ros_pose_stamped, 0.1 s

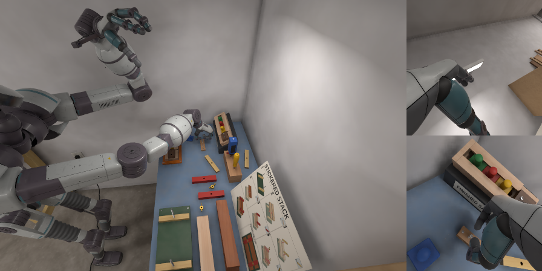R 830 343 45, -21 -3 -98, 96 17 -21, 10, tips 24 37 133, 26 80 135, 8 54 93. L 615 83 756, 71 -46 -54, -38 40 -83, 119, tips 21 14 152, 30 -130 154, 6 -130 154. Base. Camera 757 -544 962, 6 71 -70, 99 -10 -1
right_pose: {position: {x: 0.8303, y: 0.3432, z: 0.0454}, orientation: {x: -0.641, y: -0.760, z: 0.080, w: 0.068}}
right_gripper: {position: 0.0100}
right_thumb: {thumb_x: 0.0240, thumb_y: 0.0365, thumb_z: 0.1331}
right_index: {index_x: 0.0261, index_y: 0.0795, index_z: 0.1352}
right_middle: {middle_x: 0.0083, middle_y: 0.0544, middle_z: 0.0933}
left_pose: {position: {x: 0.6150, y: 0.0834, z: 0.7556}, orientation: {x: -0.369, y: 0.796, z: -0.405, w: 0.257}}
left_gripper: {position: 0.1190}
left_thumb: {thumb_x: 0.0214, thumb_y: 0.0135, thumb_z: 0.1519}
left_index: {index_x: 0.0299, index_y: -0.1296, index_z: 0.1536}
left_middle: {middle_x: 0.0058, middle_y: -0.1301, middle_z: 0.1545}
base: {forward: 0.0000, left: 0.0000, turn_left: 0.000}

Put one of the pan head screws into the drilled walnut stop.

right_pose: {position: {x: 0.8313, y: 0.3442, z: 0.0364}, orientation: {x: -0.641, y: -0.760, z: 0.080, w: 0.068}}
right_gripper: {position: 0.0044}
right_thumb: {thumb_x: 0.0240, thumb_y: 0.0405, thumb_z: 0.1331}
right_index: {index_x: 0.0261, index_y: 0.0745, index_z: 0.1352}
right_middle: {middle_x: 0.0083, middle_y: 0.0552, middle_z: 0.0929}
base: {forward: 0.0000, left: 0.0001, turn_left: 0.000}
